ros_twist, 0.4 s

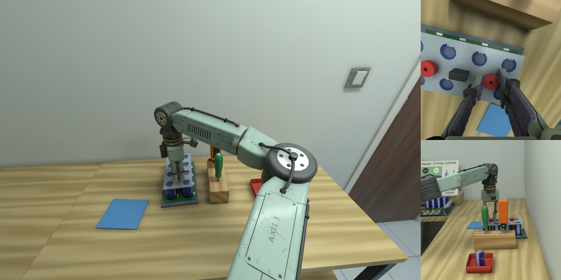R 750 -35 99, 0 0 -100, -100 -9 0, 26. Base. Camera 243 -24 553, 82 -23 -52, -27 -96 0

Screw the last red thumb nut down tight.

twist: {linear: {x: -0.001, y: 0.001, z: -0.001}, angular: {x: 0.00, y: 0.00, z: -2.05}}
gripper: {position: 0.017}
cmd_vel: {linear: {x: 0.000, y: 0.000}, angular: {z: 0.000}}
